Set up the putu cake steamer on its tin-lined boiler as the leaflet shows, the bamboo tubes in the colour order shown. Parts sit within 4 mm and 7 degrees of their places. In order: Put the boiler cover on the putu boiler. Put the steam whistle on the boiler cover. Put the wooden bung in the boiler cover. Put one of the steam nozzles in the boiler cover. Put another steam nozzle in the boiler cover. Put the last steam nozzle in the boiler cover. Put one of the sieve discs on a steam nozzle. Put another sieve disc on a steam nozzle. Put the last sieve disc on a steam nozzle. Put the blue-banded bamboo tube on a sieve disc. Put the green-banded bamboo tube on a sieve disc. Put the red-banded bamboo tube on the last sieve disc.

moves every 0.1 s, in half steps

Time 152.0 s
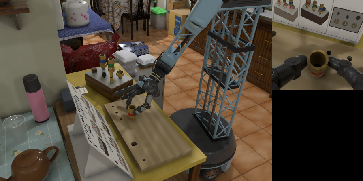C533 R495676479440563450436500577032t500471676i530622659m500526678r470623658e578532476

Rt500508498i500491507m500487496r500493506
R500498500t500509497i500492506r500492506
R498486501i500492506r500492506
R498470504t500509498i500492505r500492506
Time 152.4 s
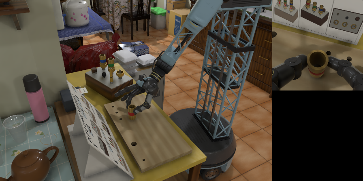C533 R494675479440563450436500577031t500471675i530612667m500526678r470613666e578531476

R496450512500502500500i500492505r500492505e503456498
R495438525500506500500i500492505r500492505
R491432544500512500500i500492505r500492505
R484432566500516500500i500493504r500492505e493444504
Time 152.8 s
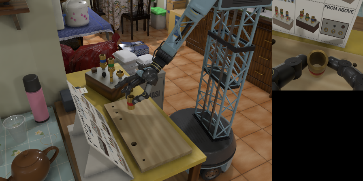C533 R493662486438563454441500580031t500471676i530602673m500526678r470604672e577520476

R478436585500520500500i500496502r500491504
R477442595501522502500e476458511
R476452600501526502500i500498501r500495502e470462513
R475460603500526500500e468474514
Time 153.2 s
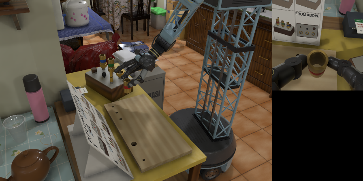C533 R489651503431563463452500588031t500471676i530599675m500526678r470596675e572510478

R474460604500528500500e462474518
R472460605500528500500e462474518
R472462605500526500500e458478521
R474466604500524500500e455484523
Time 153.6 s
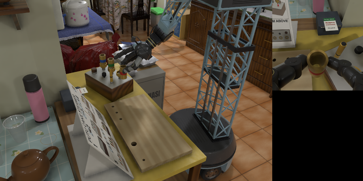C533 R483643528426563478472501596031t500471676i530598675m500526678r470595676e564505482

R475474603501520502500e447492526
R475482596501518502500e449502525
R480502578500512500500e453518520
R486518558500508500500e461532514
